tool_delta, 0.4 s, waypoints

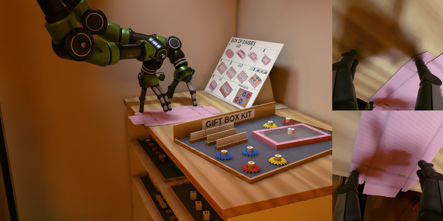R -61 381 1341, 15 98 -14, 73 -21 -65, 126, tips 0 -75 146, 12 74 147, -12 74 147. L 58 392 1510, -6 100 5, 74 8 -67, 126, tips 0 73 146, 12 -74 147, -12 -74 147. Base. Camera 413, -1 28 96, 100 3 0

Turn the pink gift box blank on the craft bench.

R503498477500500502500t500499499 L498502478501500501500t500501499 B500500500
